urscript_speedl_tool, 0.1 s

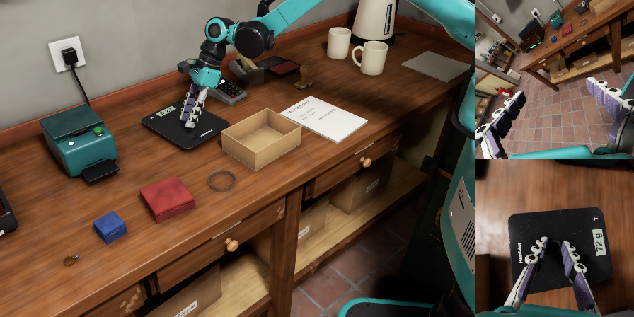R -153 634 1004, -40 90 -21, -47 0 88, 30. L 262 432 168, -76 47 46, 64 41 65, 116. Camera 674, -1 62 79, 100 2 0

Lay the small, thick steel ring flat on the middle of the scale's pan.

speedl(in_tool([0.000, 0.000, 0.000, 0.00, 0.00, 0.00]), a=5) # right
rq_move(254) # right
speedl(in_tool([0.000, 0.000, 0.000, 0.00, 0.00, 0.00]), a=5) # left
rq_move(0) # left
